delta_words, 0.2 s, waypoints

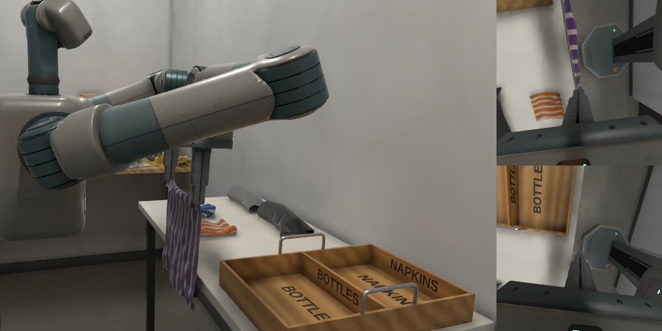R -104 247 1051, -5 100 -2, -92 -5 -40, 2. L -208 247 1292, -5 100 -2, -92 -5 -39, 2. Base. Camera 445, 1 16 99, 100 -4 0

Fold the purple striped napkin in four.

R right 50 down 30 away 20 tipaway 0 close 2 L right 50 down 30 away 20 tipaway 1 close 2 B500501500
